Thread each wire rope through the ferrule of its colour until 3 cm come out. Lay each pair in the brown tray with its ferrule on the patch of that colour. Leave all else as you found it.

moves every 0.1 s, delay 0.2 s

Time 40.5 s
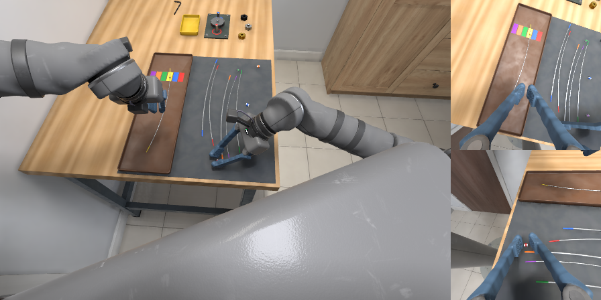C562 R492649321432572484476499597015e612611297 L454624349501590543600497505005e382539287

R500493504496500495500 L496500488497500500500
R499486511493500489500 L492501474494500500500
R497486526491501483500 L488502454491500502500
R496491539489500480485 L489505440488500504508
R496497548488500478500 L500510433487500503500
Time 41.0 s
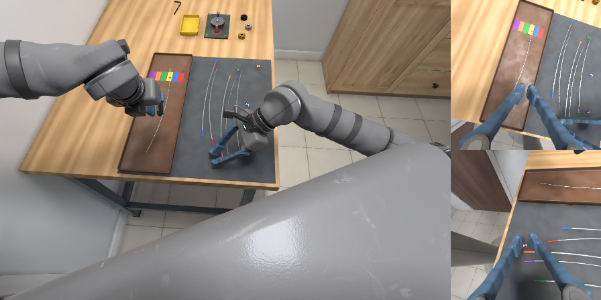C562 R491646323438576480476506597016e608610304 L452624343501592538600497505005e380538285

R495500552488500477500e446481562 L514516434485499502500
R495500553488500476500 L532523441485499500500
R495501553488501476500 L545528450484499499500
R495501553488501476500 L555530459484500498500
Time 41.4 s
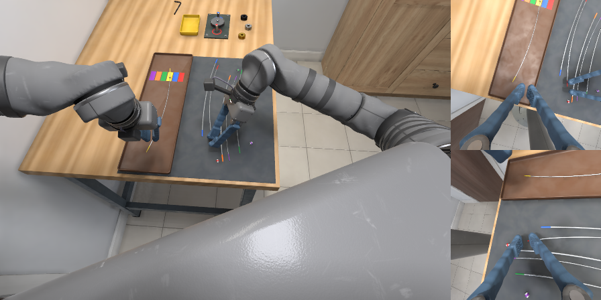C562 R490646338458585469480524595000e592605323 L455628323498597525600501505013e380537285

R495501553488501477500 L559531464484500498500
R495500553488500477500 L561531466485500498500e550537533
R495500553489500477500 L561531468486500499500
R495500550490500478500 L554527471490500499500
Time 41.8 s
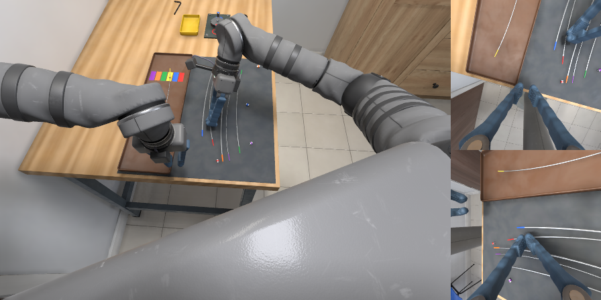C562 R488647355479588457488541590000e573594339 L472638311499600509600500506013e394546296

R496500544492501481500 L545522477
R498499531495501487500 L529514485
R499499518 L516508492
hold
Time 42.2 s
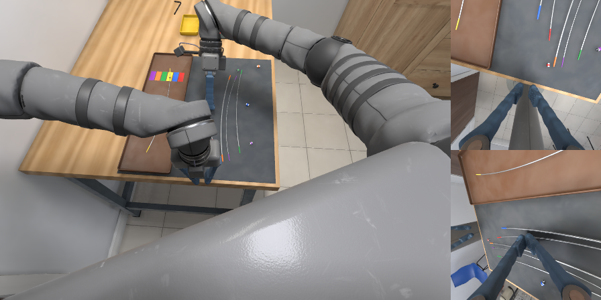C562 R487647369497585447498553585000e550581347 L487645303499600500600501506013e408555303

hold
hold
hold
R500505500
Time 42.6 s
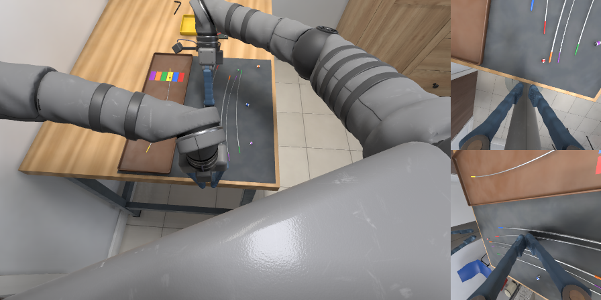C562 R487647371499585447500553585000e547579348 L489646303500600500600500506013e409556303

R500509500500501499500
R500511500
R500510499
R500507495500500500500
R500504489
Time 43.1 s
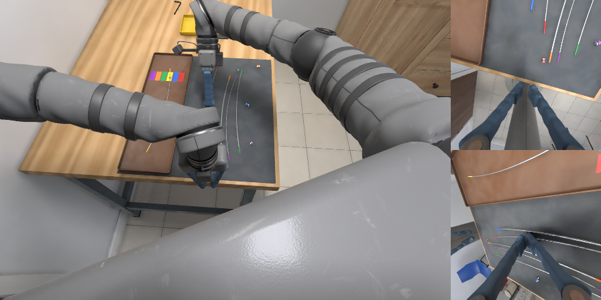C562 R487649371500585447501553585000e546580347 L488646303500600500600500506013e409556303

R501503477499500500500
R501503464e526520493
R501503453498500500500e531525490
R502503446497500500500e532527488
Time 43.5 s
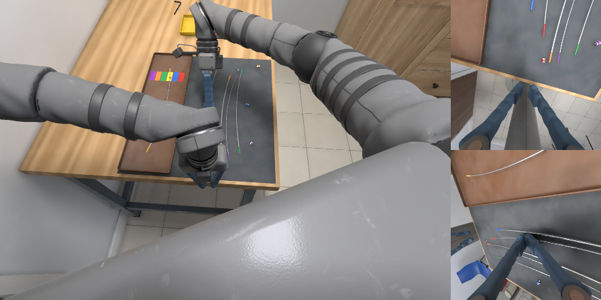C562 R487650367500585447501553585000e550583347 L488646303500600500600500506013e409556303

R502503442e530527486
R502502439497500500500
R502502438496500500500
R502503438
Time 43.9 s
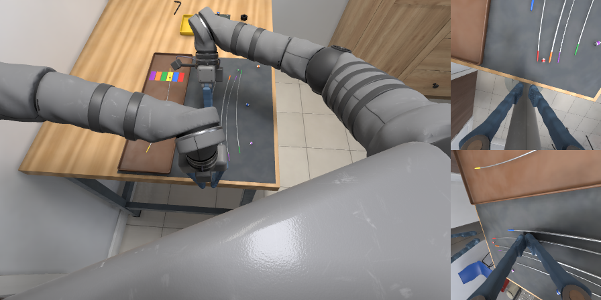C562 R487650350499584446501554584000e560590343 L488646303500600500600500506013e409556303

R502503439496500500500
R502503439e515526481
R502503438496500500500
R502503438
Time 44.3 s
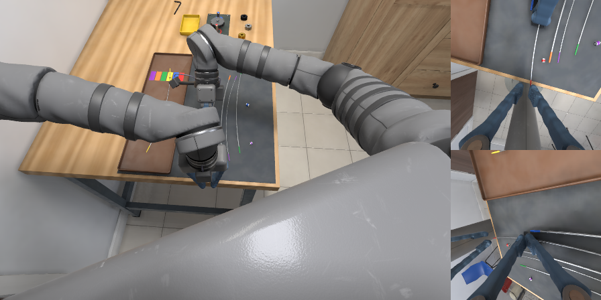C562 R487650332499583445501555583000e566597339 L489646303500600500600500506013e409556303

R502505444496500500500
R502506452
R502506466
hold
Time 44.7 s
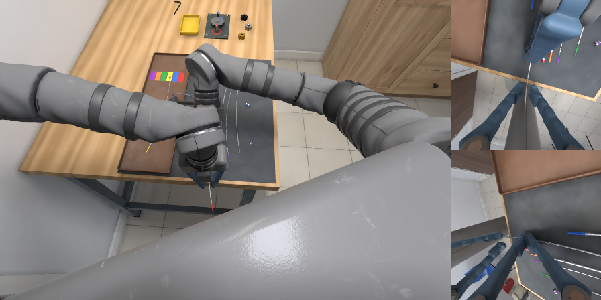C562 R488650317499582443501557582000e569603333 L489646303500600500600500506013e409556303

R501506487
hold
hold
R501506490 L500508500
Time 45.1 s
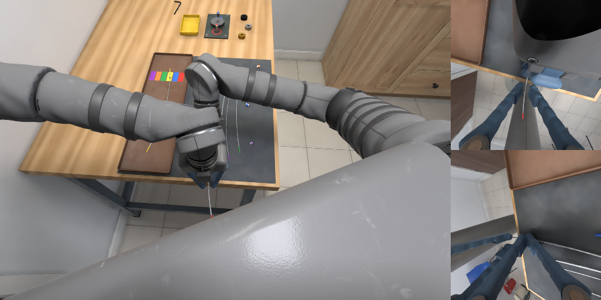C562 R488650313499582443501557582000e570605332 L489646303500600500600500506013e409556303

R501506488 L499516500
R501506488 L499519500
L499516500
L500510500
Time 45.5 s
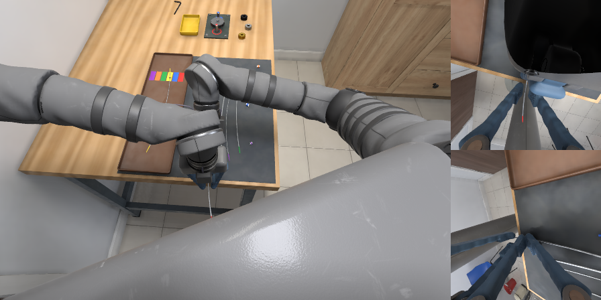C562 R488650312499582443501557582000e570605332 L488650303500600500600500506013e409558303

hold
L500503500500500500494
L500503500500500500494
L500503500500500500494
hold
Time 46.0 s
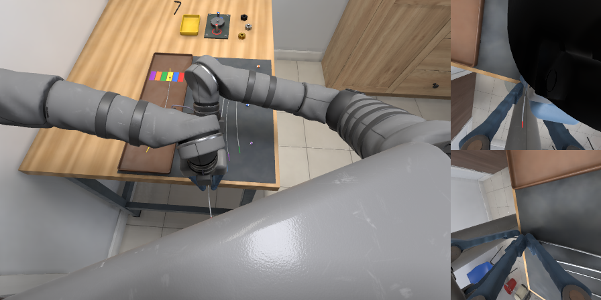C562 R488650311499582443501557582000e570605332 L488651303500600500600500506013e409559303

L500503500500500500495
L500502499500500500495
hold
hold
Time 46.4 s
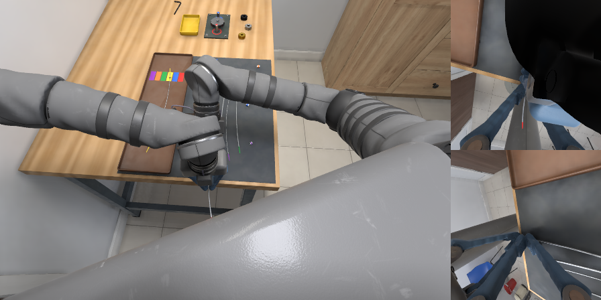C562 R488650311499582443501557582000e570605332 L488652303500600500600500506001e409559303

hold
R502496495 L500502499499500500500
R504486498499499500500e502498502
R510481503503499505500
R515480511507499511500 L500501500
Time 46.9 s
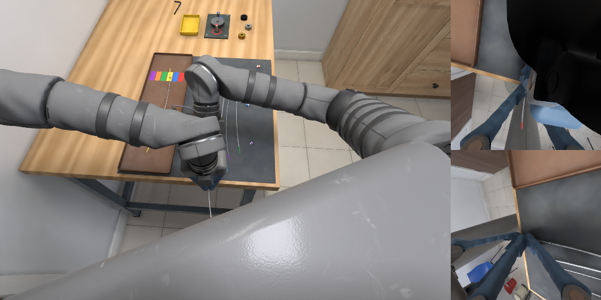C562 R488648310499582442500558582000e570605332 L488652303500600500600500506001e409559303

R521487515511500515500 L500499500
R525494516512500518518 L500495502
R527498516513500519500 L499491510
R528499516514499519500 L499488520
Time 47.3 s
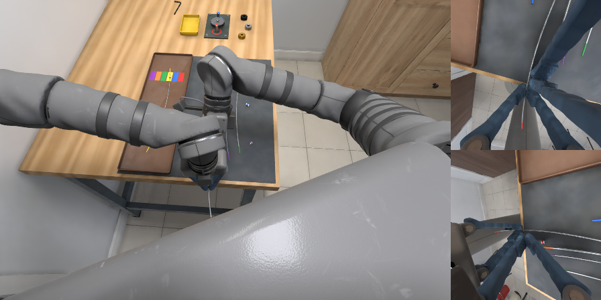C562 R494644314488586450493550587000e582604329 L488652303500600500600500506001e409559303

R528500516514499519500 L498490533
R528500516514499519500e559494461 L497494543e501495501
R528500516514499520500 L497497549501499500500
R528501517514500520500 L497499552
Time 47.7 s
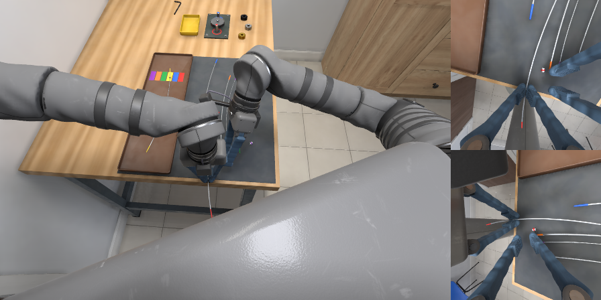C562 R503644320468588464482532593018e600602320 L488649313500600500600500506001e409556304

R528501517515500520500 L497500553502498500500
R528501517514500519500 L497500554503498500500
R526501516514500518500 L497500554
R524501516513500517500 L496499554503498500500
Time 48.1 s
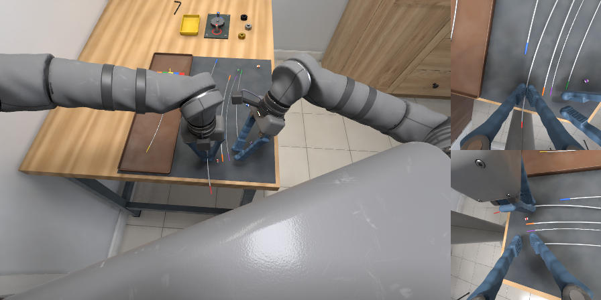C562 R511644324452584476478515596018e618598306 L487648327500600501600500507001e411556304

R517501512510500512500 L496499554503498500500
R510500507 L498500552503498500500
L505503543
L511506531502499500500e523510505
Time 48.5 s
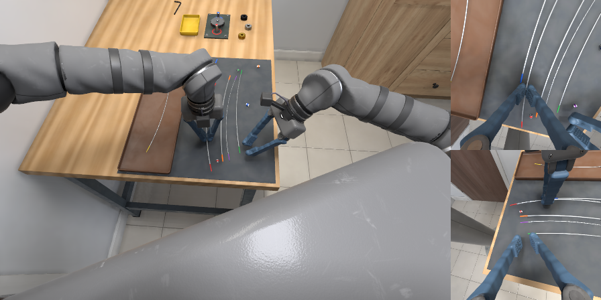C562 R517644328440578485476501597018e628592296 L486648344500600503600500510001e416555306

L512506518
hold
hold
hold
